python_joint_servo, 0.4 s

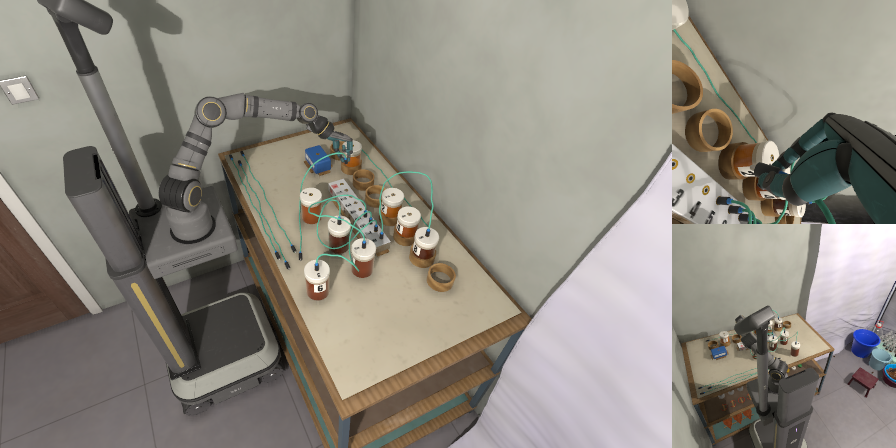R joints -45 45 -53 80 -1 34 16, 631 -3 239, 1 -43 -90, 98 -18 10, 2, tips 18 28 105, 13 47 106, 5 38 52. Torso joints 566. Base. Camera 72 -1076 1187, 30 62 -73, 90 -43 0
arm.servo_j([-0.785, 0.783, -0.930, 1.394, -0.014, 0.586, 0.287])
arm.gripper.move(0.002)
arm.move_thumb(0.018, 0.028, 0.105)
arm.move_index(0.013, 0.047, 0.106)
arm.move_middle(0.005, 0.038, 0.052)
torso.move(0.566)
base.move(0.000, 0.000, 0.000)

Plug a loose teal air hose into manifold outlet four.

arm.servo_j([-0.599, 0.984, -0.892, 1.293, -0.040, 0.503, 0.238])
arm.gripper.move(0.000)
arm.move_thumb(0.017, 0.054, 0.093)
arm.move_index(0.019, 0.019, 0.092)
